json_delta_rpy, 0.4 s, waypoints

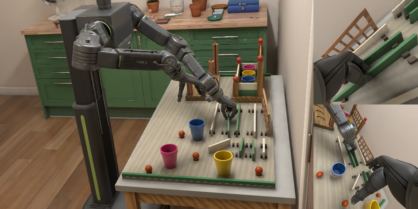R 481 -280 262, 0 0 -100, 77 64 0, 81, tips 13 -10 103, 18 89 104, 3 90 105, -11 90 102, -24 88 86. L 607 -34 41, 0 1 -100, -99 -12 0, 3, tips 12 -28 104, 17 -43 104, 3 -45 105, -8 -33 56, -18 -33 50. Base. Camera 780 -1673 910, -27 86 -43, 96 26 -10

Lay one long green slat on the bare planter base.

{"right": {"position": {"x": 0.0, "y": 0.0, "z": -0.1}}, "left": {"position": {"x": -0.5, "y": 0.2, "z": 19.0}, "grip": 0.00, "thumb": {"thumb_x": 2.1, "thumb_y": -15.6, "thumb_z": -5.6}, "index": {"index_x": -0.5, "index_y": 10.1, "index_z": -4.6}, "middle": {"middle_x": -0.6, "middle_y": 2.9, "middle_z": -1.9}, "ring": {"ring_x": -0.8, "ring_y": 0.0, "ring_z": 0.0}, "little": {"little_x": 0.1, "little_y": 0.0, "little_z": 0.6}}, "base": {"forward": -0.1, "left": -0.1, "turn_left": 0.0}}
